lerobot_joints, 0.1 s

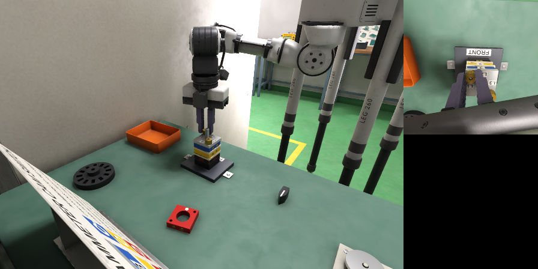R joints 56 97 -83 117 -80 94 23, 671 20 109, 0 0 -100, -62 78 0, 16. Torso joints 627. Base. Camera 945 510 390, -41 -78 -47, -88 48 -1
{"j1.pos": 56.2, "j2.pos": 96.8, "j3.pos": -82.6, "j4.pos": 116.6, "j5.pos": -80.4, "j6.pos": 93.7, "j7.pos": 22.7, "grip.pos": 15, "t1.pos": 627.2, "forward.pos": 0.0, "left.pos": 0.0, "turn_left.pos": 0.0}

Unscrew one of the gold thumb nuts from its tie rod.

{"j1.pos": 56.0, "j2.pos": 95.4, "j3.pos": -81.3, "j4.pos": 116.7, "j5.pos": -81.2, "j6.pos": 95.5, "j7.pos": -7.4, "grip.pos": 0, "t1.pos": 627.4, "forward.pos": 0.0, "left.pos": 0.0, "turn_left.pos": 0.0}
